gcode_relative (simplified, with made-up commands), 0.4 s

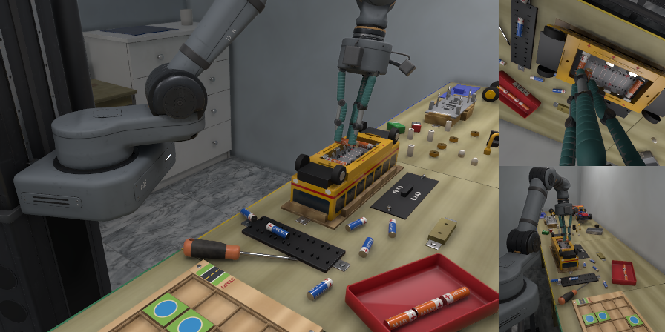R 531 198 147, -12 -22 -97, -57 82 -12, 21. Base. Camera 467 -644 461, -16 89 -42, 98 17 0

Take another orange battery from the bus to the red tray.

G91 G1 X27.9 Y-86.1 Z4.3 A3.4 B-0.3 C17.9 S0.3
